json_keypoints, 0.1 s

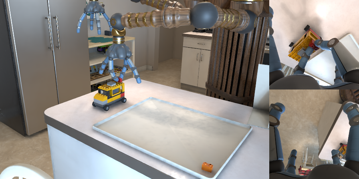R 752 -351 1233, 0 0 -100, 0 100 0, 195, tips 0 -110 179, 109 0 179, 0 109 179, -109 0 179. L 744 114 1043, 1 2 -100, -87 -50 -2, 12, tips 0 15 179, 131 0 168, 0 -16 178, -131 0 168. Base. Camera 1128 1309 1439, -35 -87 -35, -93 37 1
{"right": {"points": [751.8, -351.1, 1352.6, 751.5, -458.8, 1232.6, 751.5, -243.4, 1232.5], "thumb": [0.0, -109.6, 178.9], "index": [109.4, 0.0, 179.0], "middle": [0.0, 109.4, 179.0], "ring": [-109.4, 0.0, 179.0]}, "left": {"points": [742.5, 112.1, 1162.8, 730.3, 106.4, 1042.5, 757.6, 122.2, 1043.1], "thumb": [0.0, 15.0, 179.2], "index": [131.2, 0.0, 168.3], "middle": [0.0, -16.1, 178.5], "ring": [-131.3, -0.1, 168.3]}, "base": [0.0, 0.0, 0.000]}

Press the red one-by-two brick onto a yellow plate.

{"right": {"points": [751.9, -351.1, 1352.6, 751.5, -458.9, 1232.6, 751.6, -243.5, 1232.5]}, "left": {"points": [742.4, 112.1, 1162.5, 735.3, 109.3, 1042.4, 752.6, 119.3, 1042.8], "thumb": [0.0, -10.5, 162.2], "index": [127.9, 0.0, 170.8], "middle": [0.0, 18.0, 153.5], "ring": [-128.0, -0.1, 170.7]}}
